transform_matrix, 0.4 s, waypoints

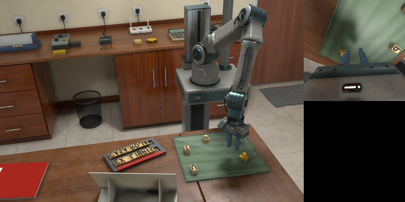R 544 2 68, 0 0 -100, -78 -63 0, 28. Base. Camera 1616 -417 928, -87 7 -49, 11 99 -5
matrix: 0.628 -0.778 -0.001 0.544 -0.778 -0.628 0.003 0.002 -0.003 -0.001 -1.000 0.068; gripper: 0.028
base: 0.000 0.000 0.000

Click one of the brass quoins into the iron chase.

matrix: 0.645 -0.764 -0.003 0.563 -0.764 -0.645 0.001 0.048 -0.003 0.002 -1.000 0.056
base: -0.001 0.000 0.000
